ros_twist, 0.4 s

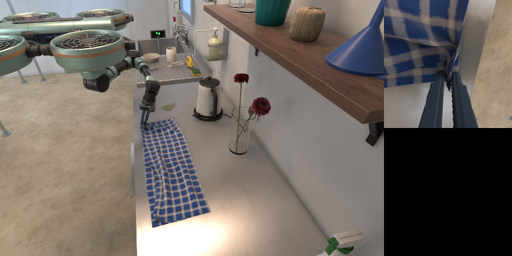R 259 -40 24, -32 6 -95, -95 -4 31, 9. Camera 310 -1120 784, 17 77 -61, 98 -22 -1

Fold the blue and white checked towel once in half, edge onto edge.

twist: {linear: {x: -0.031, y: 0.005, z: 0.015}, angular: {x: 0.01, y: 0.11, z: 0.00}}
gripper: {position: 0.019}
